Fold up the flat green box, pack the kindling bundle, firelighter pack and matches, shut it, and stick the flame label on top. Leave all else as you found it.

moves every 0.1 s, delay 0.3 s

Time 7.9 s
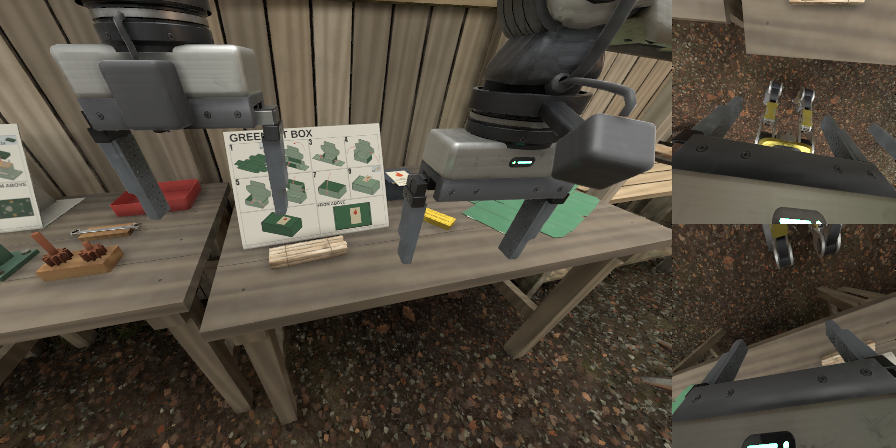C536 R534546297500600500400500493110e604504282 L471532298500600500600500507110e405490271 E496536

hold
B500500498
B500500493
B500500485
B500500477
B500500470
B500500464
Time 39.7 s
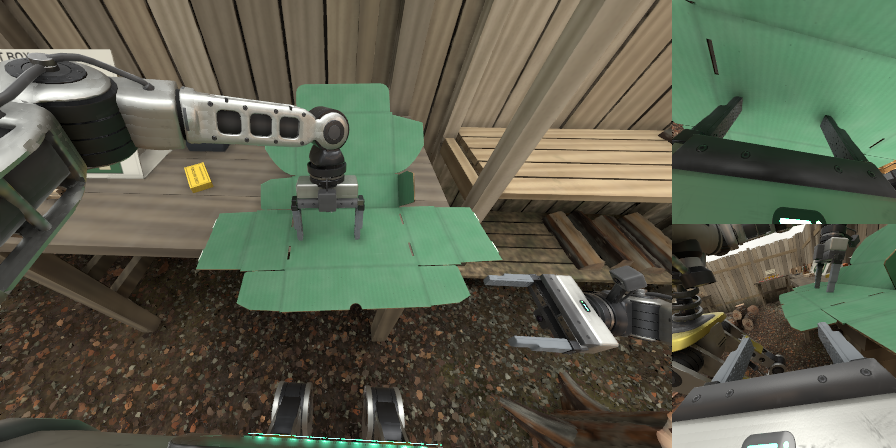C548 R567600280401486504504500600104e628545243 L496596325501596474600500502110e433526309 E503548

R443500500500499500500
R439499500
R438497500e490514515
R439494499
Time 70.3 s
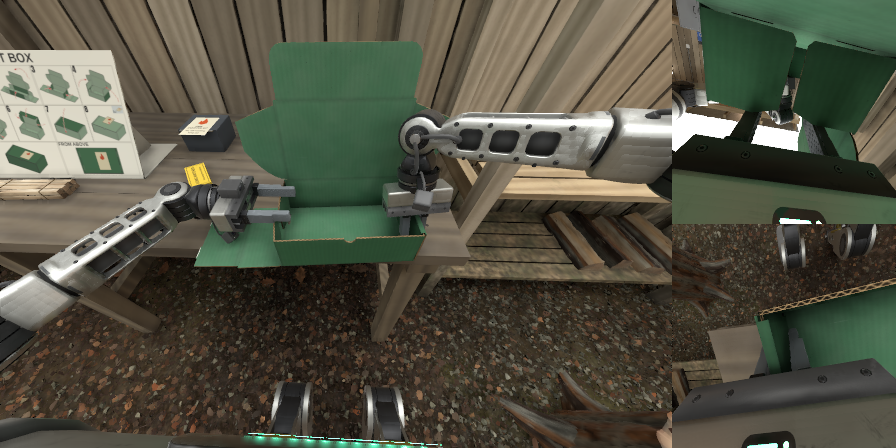C548 R539595320508596473400507495015e594530296 L479575329600500499501499600058e392574266 E503548

R499500499495501500500
L501504500
L508504500
L515503500
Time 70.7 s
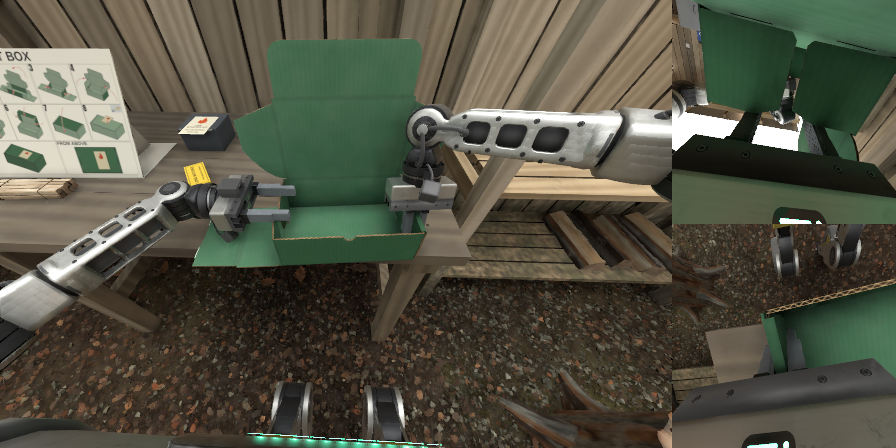C548 R538593319502595468400501495009e594530295 L479575329600500499501500600057e392574265 E503548

L512501500
L503498500500499501495
L488495499500496503500
L474494497500494505490
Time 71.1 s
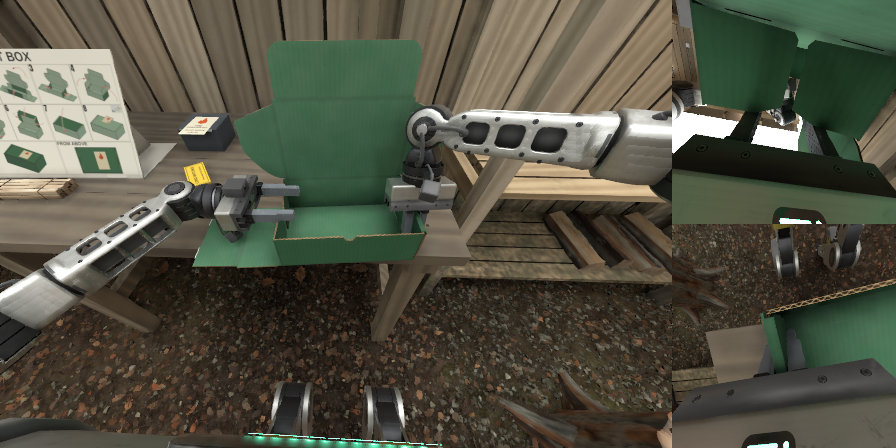C549 R538594319502594467400501495009e594530295 L483575329600500498502500600058e394574266 E503548

L467497495500493507500
L465500494499492507493
L464501495499491507500
L464502494500492508490
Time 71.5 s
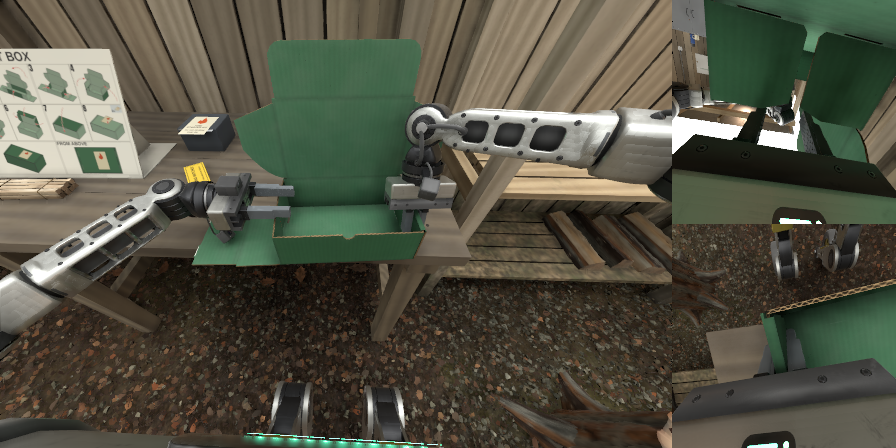C549 R538593319502594466400500496009e594530295 L476573327600506505495500600047e386568260 E503548

L466508489501492509500e482474470
L468513485502492510490e483468469
Re498498502 L475512486502494509500
L485508491502497506500
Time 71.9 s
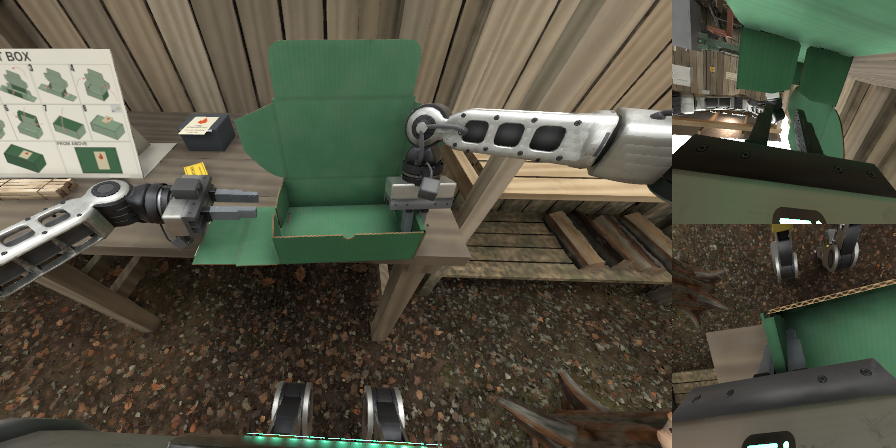C549 R538593319502594466400500496009e594531295 L460573324597518518482499598030e376556247 E503548

L490506494501498504500
L491505495500498503500
L494504495501499502500e497484497
L496503494501500502500e501515487
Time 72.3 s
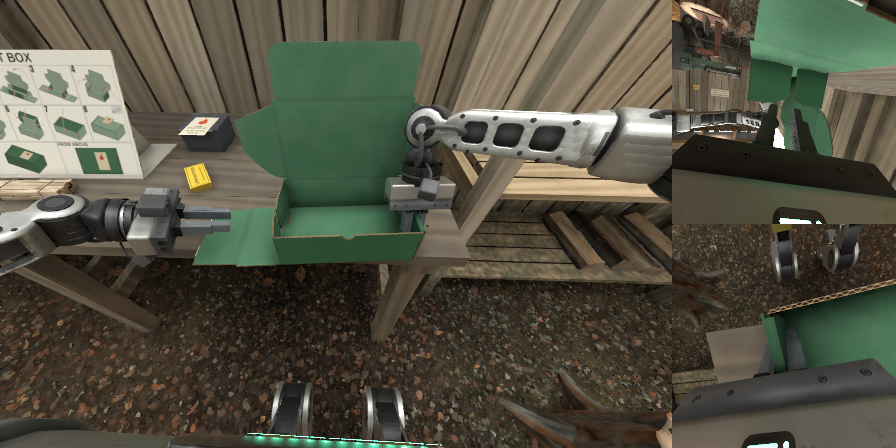C548 R538594319502594466400500496009e594530295 L450578319592529526474494596020e372542241 E503548

L492505494500498503500e504534476
L488506496501496504500e505528476
L488506495501497504490e504516480
L481509489502495507500e507518469
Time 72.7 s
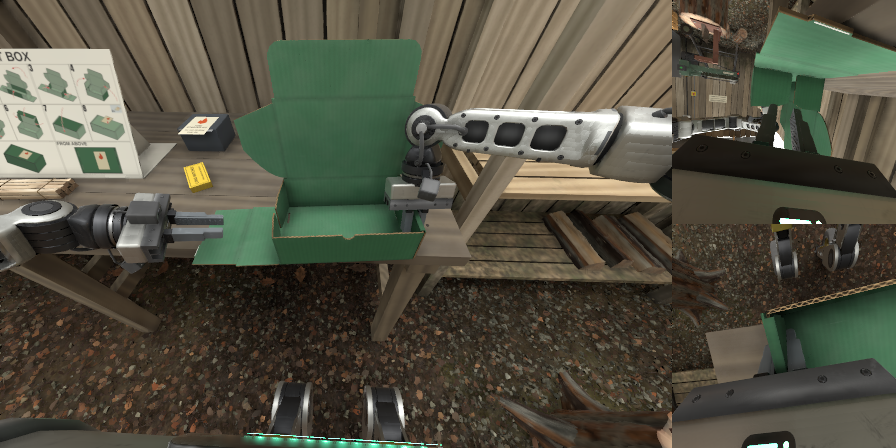C549 R538593319502594466400500496009e594530295 L447580316590532529472492596020e372544235 E503548

L469515482503492511480e512521455
L462518478503491513500e517520450
L462518479503491513500e523524454
L471525485502494508500e522527470
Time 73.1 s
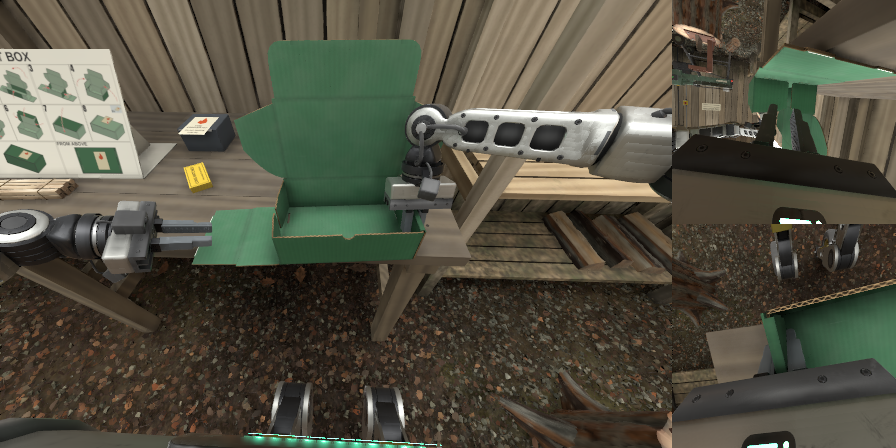C549 R538593319502594466400500496009e594530295 L437584311583541538465485593020e376553220 E503548

L483533492e515521488
L498535502
L512531509
L524519516500500501500
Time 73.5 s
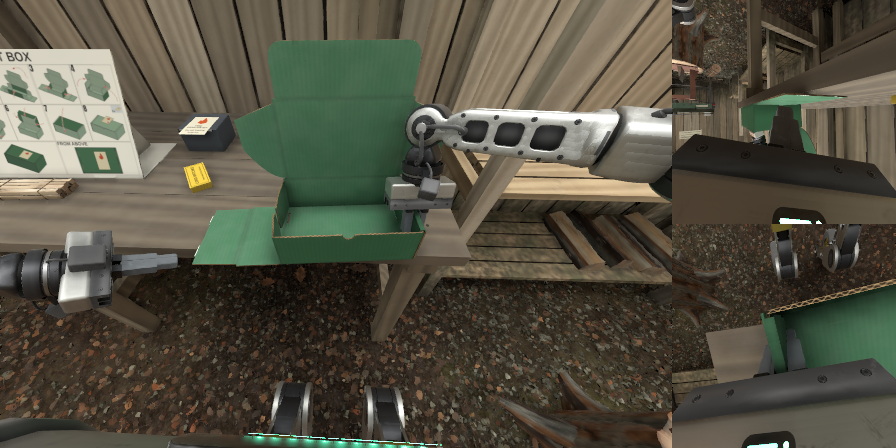C548 R538593319502594466400500496009e594530295 L425593304573550546459478589000e384563207 E503548

L529505519
L520487514504504503500
L508471508508508506500
L503466504511513509500
